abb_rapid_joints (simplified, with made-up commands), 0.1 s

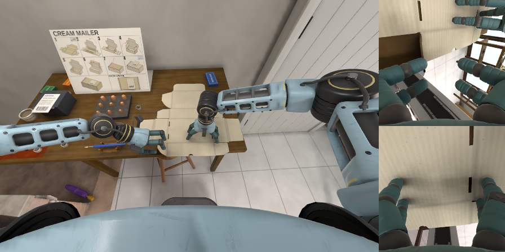R joints 87 24 -113 99 -97 66 -6, 420 -59 15, 0 0 -100, -12 -99 0, 112, tips 19 -65 131, 19 67 131, -19 67 131, -19 -65 131. L joints 83 71 -115 126 -74 33 -54, 344 109 69, 1 -69 -72, 1 -72 69, 37, tips 19 28 112, 19 -26 110, -19 -28 112, -19 28 112. Torso joints 675. Base. Head 0 58. Camera 120 2 581, 53 0 -85, 0 -100 0
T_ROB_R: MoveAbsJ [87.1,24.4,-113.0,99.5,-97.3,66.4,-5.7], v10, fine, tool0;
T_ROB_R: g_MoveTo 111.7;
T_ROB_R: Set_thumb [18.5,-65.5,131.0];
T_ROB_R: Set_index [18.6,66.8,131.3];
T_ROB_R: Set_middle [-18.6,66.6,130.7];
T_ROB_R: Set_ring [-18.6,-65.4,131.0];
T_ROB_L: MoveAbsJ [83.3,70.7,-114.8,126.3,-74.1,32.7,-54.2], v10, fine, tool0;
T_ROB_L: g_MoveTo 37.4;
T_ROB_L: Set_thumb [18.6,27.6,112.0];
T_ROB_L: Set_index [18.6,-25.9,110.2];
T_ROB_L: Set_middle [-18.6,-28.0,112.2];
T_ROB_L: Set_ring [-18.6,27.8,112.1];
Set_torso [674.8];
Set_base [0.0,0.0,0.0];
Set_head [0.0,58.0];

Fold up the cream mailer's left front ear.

T_ROB_R: MoveAbsJ [86.5,24.1,-113.3,98.8,-97.4,66.1,-5.5], v30, fine, tool0;
T_ROB_R: g_MoveTo 101.0;
T_ROB_R: Set_thumb [18.5,-65.4,132.0];
T_ROB_R: Set_index [18.6,63.2,132.1];
T_ROB_R: Set_middle [-18.6,63.3,131.9];
T_ROB_R: Set_ring [-18.6,-64.0,131.9];
T_ROB_L: MoveAbsJ [85.0,63.2,-116.5,126.1,-79.1,28.8,-44.6], v300, fine, tool0;
T_ROB_L: g_MoveTo 39.9;
T_ROB_L: Set_thumb [18.6,27.9,111.9];
T_ROB_L: Set_index [18.6,-29.4,112.0];
T_ROB_L: Set_middle [-18.6,-28.1,112.1];
T_ROB_L: Set_ring [-18.6,28.0,111.9];
Set_base [-0.1,0.2,0.0];
Set_head [-0.1,57.9];
